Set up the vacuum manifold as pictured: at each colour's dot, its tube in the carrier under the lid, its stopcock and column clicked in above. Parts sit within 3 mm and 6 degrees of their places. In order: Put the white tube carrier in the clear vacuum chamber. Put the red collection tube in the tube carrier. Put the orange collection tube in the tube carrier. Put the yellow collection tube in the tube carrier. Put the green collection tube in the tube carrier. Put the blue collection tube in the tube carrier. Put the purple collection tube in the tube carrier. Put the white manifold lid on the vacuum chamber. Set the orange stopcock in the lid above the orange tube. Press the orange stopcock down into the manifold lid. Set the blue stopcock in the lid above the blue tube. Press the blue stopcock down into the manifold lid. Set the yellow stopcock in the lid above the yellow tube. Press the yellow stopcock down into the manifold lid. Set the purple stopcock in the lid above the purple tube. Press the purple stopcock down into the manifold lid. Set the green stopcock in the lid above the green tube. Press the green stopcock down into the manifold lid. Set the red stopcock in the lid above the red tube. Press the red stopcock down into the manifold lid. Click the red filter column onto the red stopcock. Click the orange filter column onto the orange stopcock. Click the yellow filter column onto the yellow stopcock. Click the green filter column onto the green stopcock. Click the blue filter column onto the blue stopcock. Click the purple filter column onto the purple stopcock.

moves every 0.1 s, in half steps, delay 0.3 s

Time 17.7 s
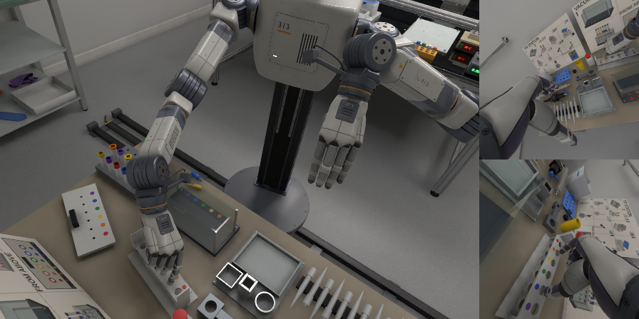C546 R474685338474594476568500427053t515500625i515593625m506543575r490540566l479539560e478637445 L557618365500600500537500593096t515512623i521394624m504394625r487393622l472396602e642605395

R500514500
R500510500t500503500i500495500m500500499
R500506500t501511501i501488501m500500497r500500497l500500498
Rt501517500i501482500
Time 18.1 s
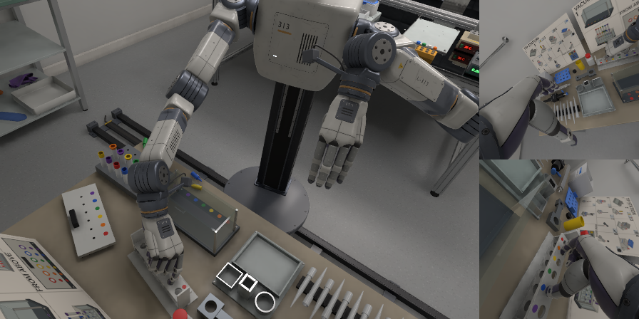C546 R474689338474593476568500426052t515501625i515592625m506543575r490540566l479539560e479638445 L557619365500600500537500593096t515512623i521394624m504394625r487393622l472396602e642605395

Rt501512500i501488500m500500497r500500497l501500497
Rt501507500i501493500m500500497r500500497
Rt501510500i501490500m500500497r500500497l501501498
Rt501512500i501488500m500500497r500500497l500500498
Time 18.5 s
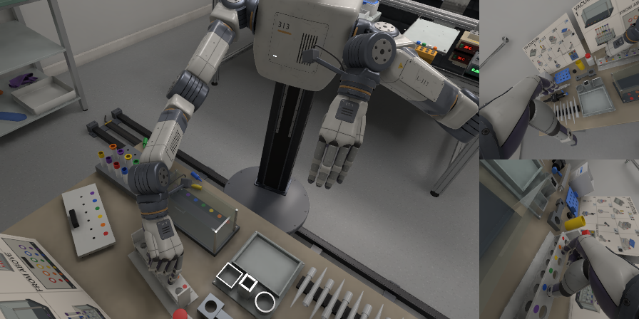C546 R474690338474593476568500426046t515504625i515587626m506543572r490540563l479539557e479638445 L557619365500600500537500593096t515512623i521394624m504394625r487393622l472396602e642605395

Rt501514500i501486500m500500497r500500497l500500498
Rm500500497l500500498
Rm500500497r500501497l500501498
Rm500500497l500501498
hold
Rm500501498r499501499l500501498
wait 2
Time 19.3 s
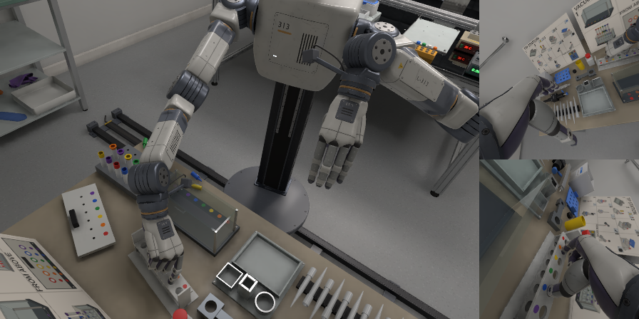C546 R474690338474593476568500426046t515504625i515587626m506544564r491541557l479541552e479638445 L557619365500600500537500593096t515512623i521394624m504394625r487393622l472396602e642605395

R500476500r500502499
R500450500
R500424498
R500414504
R508408521500498500500
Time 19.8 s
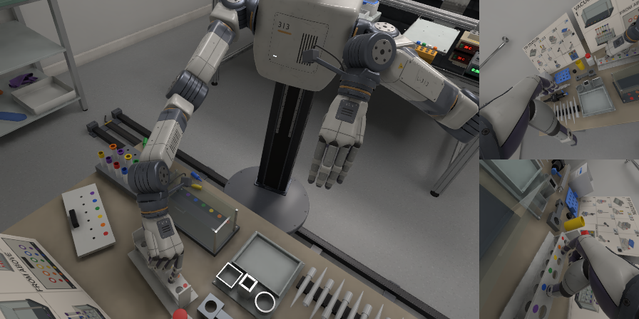C546 R474687338474594476568500426047t515504625i515587626m506545563r490543556l478542551e479638446 L557619365500600500537500593096t515512623i521394624m504394625r487393622l472396602e642605395

R517412541502494500500
R525426568502490498500
R531440589504488496500
R536456601504486496500
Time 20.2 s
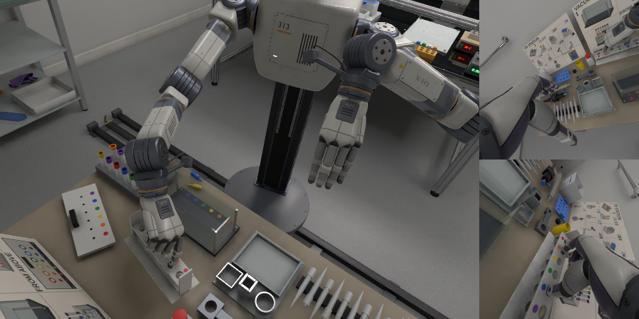C546 R476670340474593475568500427047t515504625i515587626m506545563r490543556l478542551e474636447 L557619365500600500537500593096t515512623i521394624m504394625r487393622l472396602e642605395

R540464604504484496500
R540478606506484497500e459532555
R540490604506484497500
R531510583504488496500
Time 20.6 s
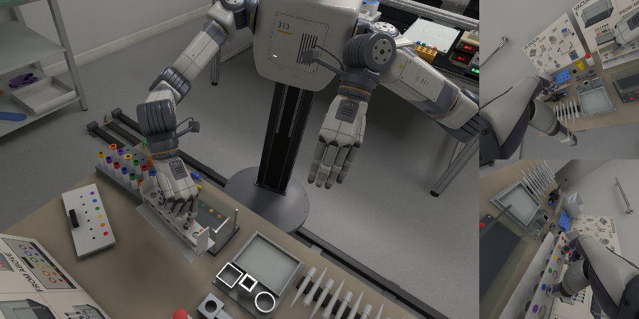C546 R482659358477594475575500433047t515504625i515587626m506545563r490543556l478542551e465643456 L557619365500600500537500593096t515512623i521394624m504394625r487393622l472396602e642605395

R522522556504492496500
R510520529
Rt500514499
hold
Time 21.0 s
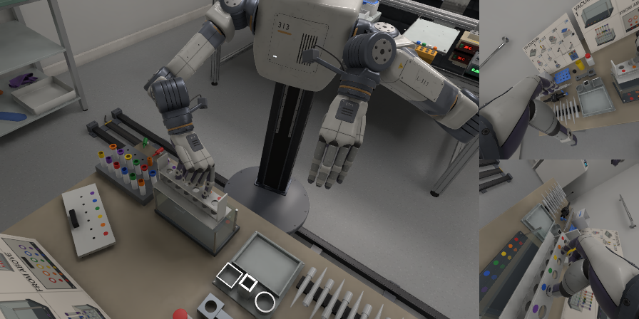C546 R490658376481595475580500440047t515504625i515587626m506545563r490543556l478542551e458649467 L557618365500600500537500593096t515512623i521394624m504394625r487393622l472396602e642605395

hold
hold
R502502500
R502504498496500500500
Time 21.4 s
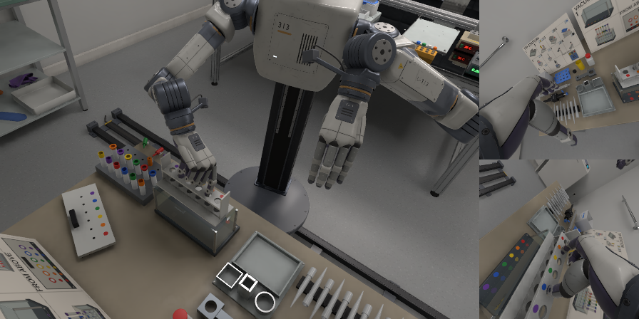C546 R490660378482595476581500441047t515504624i515587626m506545563r490543556l478542551e457651470 L557619365500600500537500593096t515512623i521394624m504394625r487393622l472396602e642605395

R502508498
R500508498
R500508500
R500510500
R500508500
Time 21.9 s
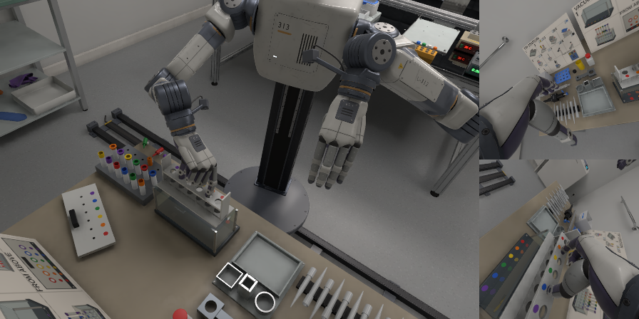C546 R491661378482595475581499441047t515504624i515587626m506545563r490543556l478542551e457652470 L557619365500600500537500593096t515512623i521394624m504394625r487393622l472396602e642605395

hold
hold
hold
R500518500
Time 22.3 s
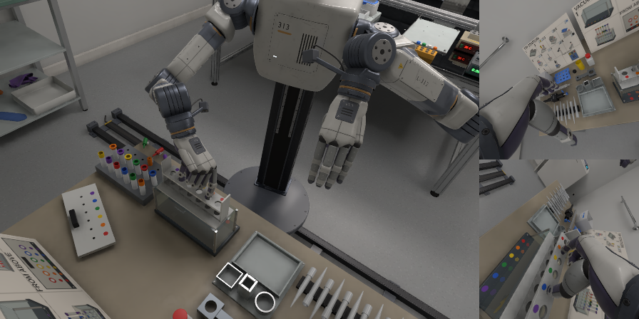C546 R491663378482595475581499441047t515504624i515587626m506545563r490543556l478542551e458653471 L557619365500600500537500593096t515512623i521394624m504394625r487393622l472396602e642605395

R500538500
R500550500
R500552500
R500554500
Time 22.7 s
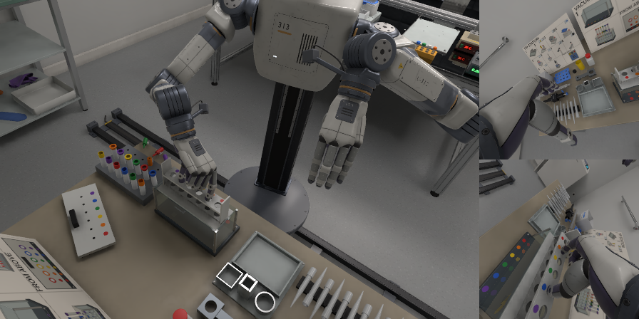C546 R491665378482595475581499441047t515504624i515587626m506545563r490543556l478542551e458653471 L557619365500600500537500593096t515512623i521394624m504394625r487393622l472396602e642605395

R500556502
R502554502
R502552500
R500540500
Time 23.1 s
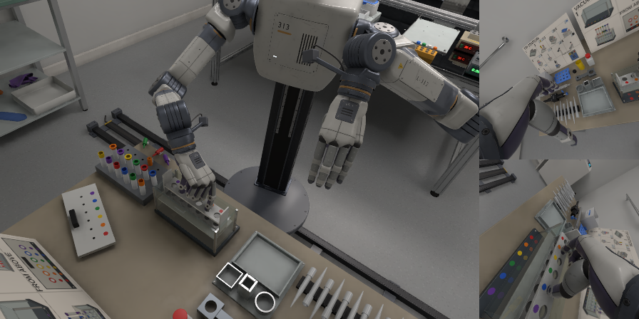C546 R491676377482595475581499441047t515504624i515587626m506545563r490543556l478542551e459658475 L557619365500600500537500593096t515512623i521394624m504394625r487393622l472396602e642605395

R500526500
R500512500
hold
hold
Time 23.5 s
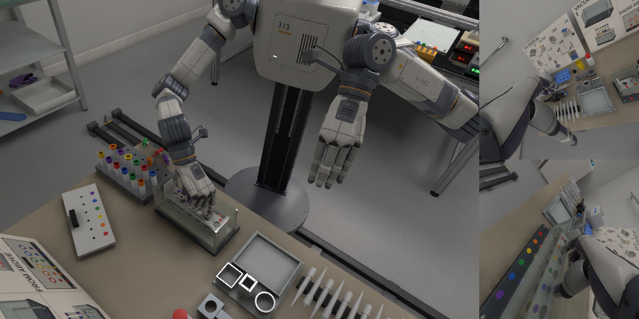C546 R491685378483595475581499441047t515504624i515587626m506545563r490543556l478542551e461661477 L557619365500600500537500593096t515512623i521394624m504394625r487393622l472396602e642605395

hold
Rt500507500i500493500
Rt500501500i500500501
Rt500498500i500502500
Rt500497500i500503500
hold
hold
Rt500498500
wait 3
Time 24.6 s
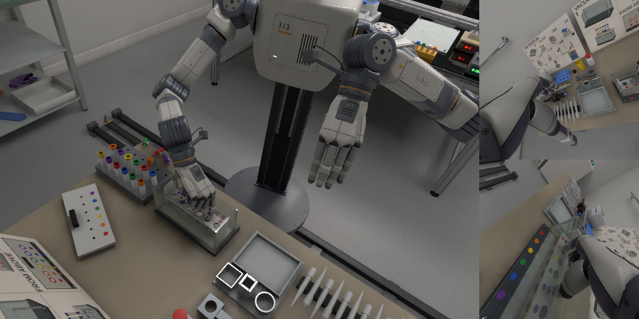C546 R491686378482595475581499441052t515501624i515591626m506545563r490543556l478542551e461662478 L557619365500600500537500593096t515512623i521394624m504394625r487393622l472396602e642605395

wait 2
R500476500
R500452500t500499500
R500430500
R500426500m500499503r500499502l500499501
R500428500i500501500m500500506r500496503l501498505
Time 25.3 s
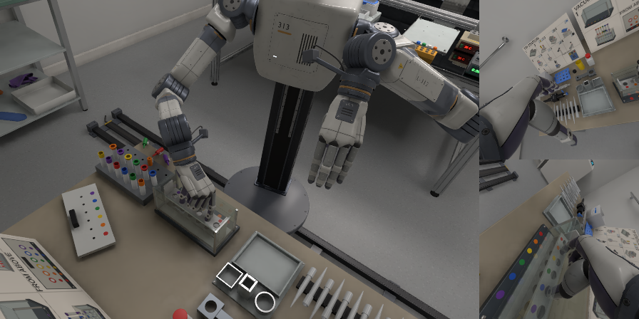C546 R491683378482595474581499441052t515500624i515591626m506545563r490543556l478542551e461661478 L557619365500600500537500593096t515512623i521394624m504394625r487393622l472396602e642605395

R500440500t500501500m500500506r500499505l500499504
R500464500m500500506r500499503l500499503
Ri500501499m500499505r500501505l500499504
Rm500499504r500499505l501499504
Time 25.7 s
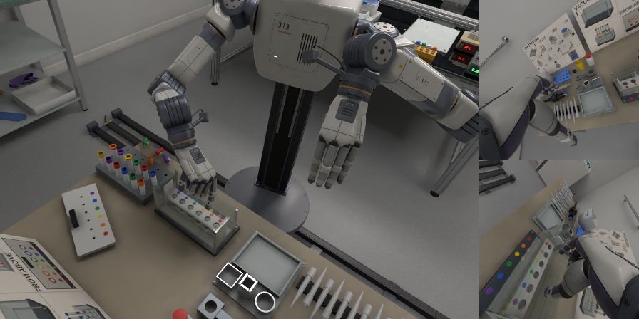C546 R491669378482595474581499441053t515500624i515591626m506544567r490541558l478540553e458656474 L557619365500600500537500593096t515512623i521394624m504394625r487393622l472396602e642605395

Rl501500504
Ri500501500m500500501r500500502
Ri501501500m500500501
Rt500497500i502504500m499501512
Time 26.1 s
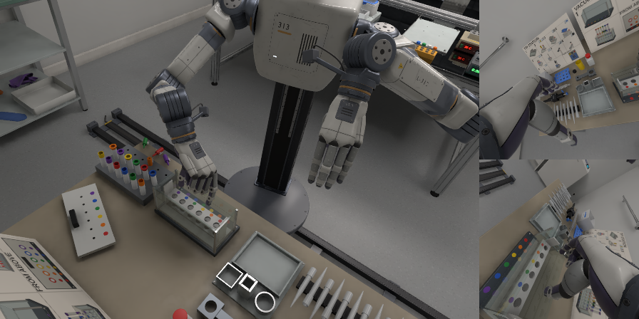C546 R491666378482595475581499441052t515501624i515592625m506543573r490540564l479539558e458654472 L557619365500600500537500593096t515512623i521394624m504394625r487393622l472396602e642605395

Rt500492500i505509500m498514535
Rt500489499i506511499m499537547
Rt500490499i507508499m501558537r500500501
Ri504504499m502543518
Rm501528502
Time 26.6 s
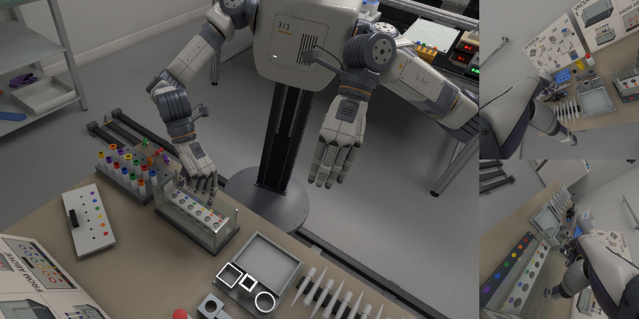C546 R491666378482595475581499441059t515497624i517597625m505544589r490541565l479539560e458654472 L557619365500600500537500593096t515512623i521394624m504394625r487393622l472396602e642605395

Rm500512499
Rm500507499
hold
hold
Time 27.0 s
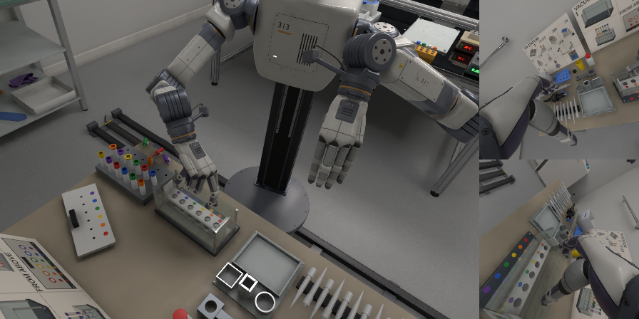C546 R491666378482595475581499441096t515488623i523605624m506599626r490541566l479539560e458654472 L557619365500600500537500593096t515512623i521394624m504394625r487393622l472396602e642605395

hold
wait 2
R479496510500504500500t500512502i500490502m500493500
R458494521500510498500t500517502i500484502m500488500
R439494531502528494500t500515501i500485501m500488500
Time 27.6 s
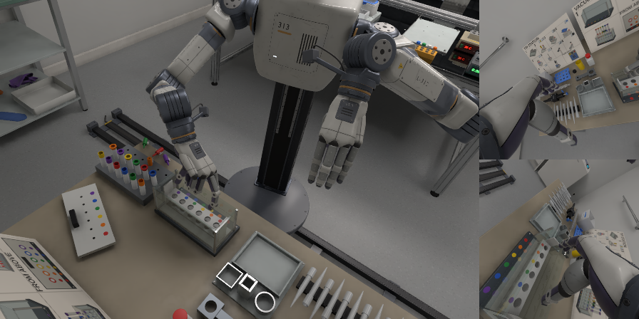C546 R491666378482595475581499441096t515488623i523606624m506606625r490541566l479539560e458654472 L557619365500600500537500593096t515512623i521394624m504394625r487393622l472396602e642605395

R431496536505544488500t500511500i500490500m500488500
R427496538505554486500t500510500i500491500m500488500
R425498538503556486500t500513500i500489500m500488500
R425500538503556488500t500512500i500490500m500488500
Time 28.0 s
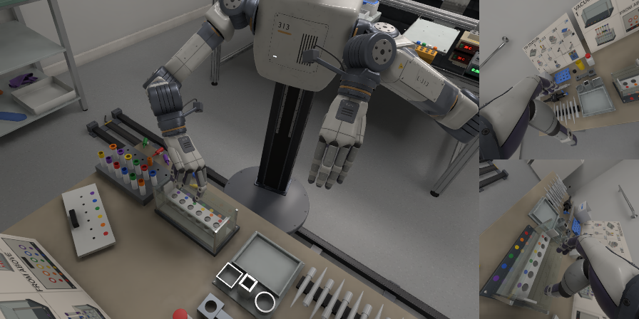C546 R482665382482596478573498431073t515504625i523590626m506594625r490541566l479539560e454655477 L557619365500600500537500593096t515512623i521394624m504394625r487393622l472396602e642605395

R425502538501554488500t500510500i500489500m500488500
R425504538501554486500t500509500m500488500e492514550
R425504538499556486500t500502500i500494500m500495500
R426506540497556488500t500504500i500495500m500495500
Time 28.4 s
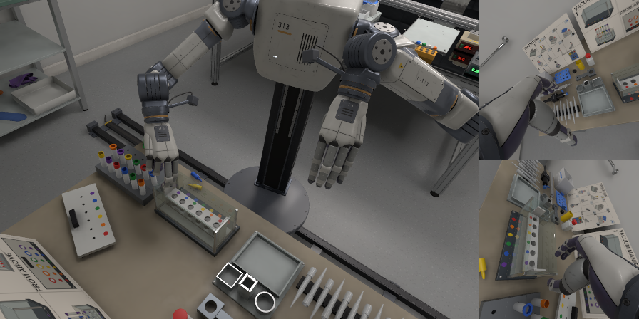C546 R467665390484598486541494409046t515518625i523578626m506579626r490541566l479539560e450657487 L557619365500600500537500593096t515512623i521394624m504394625r487393622l472396602e642605395

R426508540497554490500t500503499i500496499m500498499
R424510540495554490500t501508498i500495499m500495499r500500498l500500498
R427514538493554489500t500501500i501500500m500499500r500499500l500499500
R426520540493554489500i500501500l500499500
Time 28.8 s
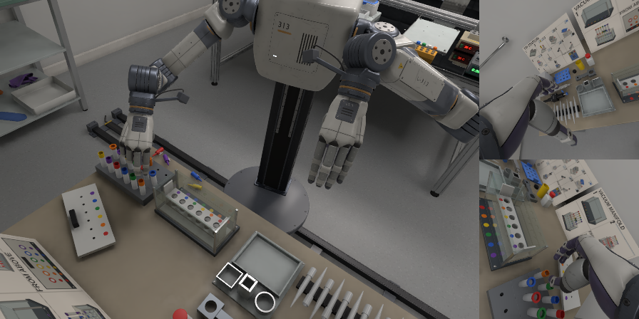C546 R452666399490599490503490401031t515523625i523569626m506570626r490541566l479539560e448659498 L557619365500600500537500593096t515512623i521394624m504394625r487393622l472396602e642605395

R431524538493550491500r500500501l500500501
R445530530497534494500
R464532519498516498500
R481522508500506500500
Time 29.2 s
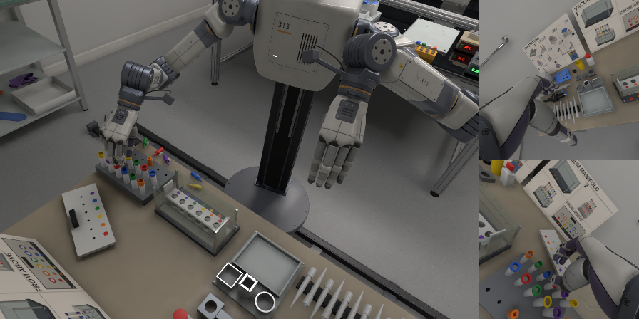C546 R438669407494599488465487407027t515526624i524568625m506568625r490540566l479538559e449662507 L557619365500600500537500593096t515512623i521394624m504394625r487393622l472396602e642605395

hold
hold
hold
hold
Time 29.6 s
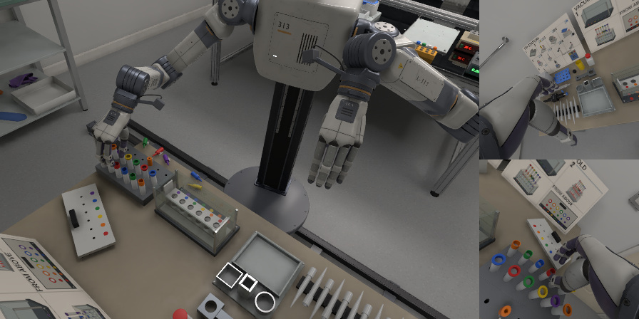C546 R431674411494599487454486412028t515525625i523568625m506568625r490540566l478539560e450664513 L557619365500600500537500593096t515512623i521394624m504394625r487393622l472396602e642605395

R500514504t500506500i500496500m500495500
R500526506
R500532506t500506500i500496500m500495500
R500526502t500505500i500496500m500495500
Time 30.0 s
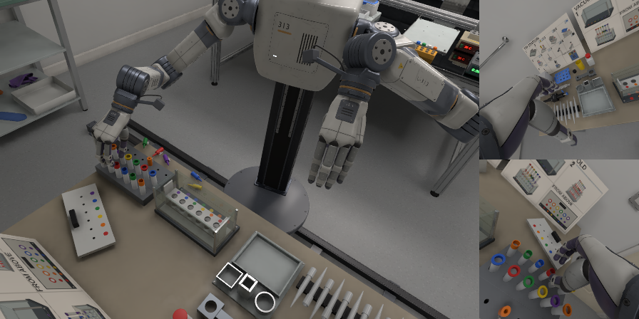C546 R431674410494599487454486412028t515525625i523568625m506568625r490540566l478539560e450664513 L557619365500600500537500593096t515512623i521394624m504394625r487393622l472396602e642605395

R500516500t500505500i500496500m500495500
Rt500505500i500496500m500495500
Rt500505500i500496500m500495500
Rt500500499m500500499
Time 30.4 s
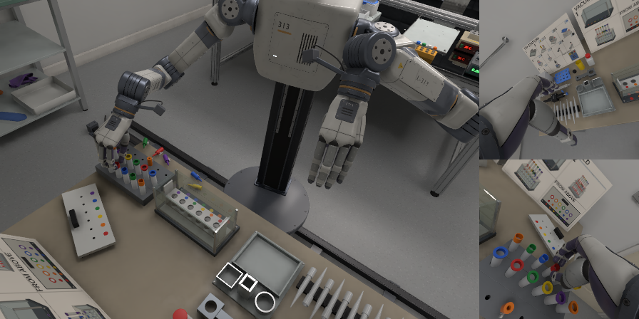C546 R431680411494599488454486412014t515533625i523563625m506561625r490540566l478539560e452666515 L557619365500600500537500593096t515512623i521394624m504394625r487393622l472396602e642605395

Rt500506498i500498499m500498498r500500499
Rt501512496i499497498m500496497r500500497l501500497
Rt501514496i499497498m500495498
Rt501510497r500500497
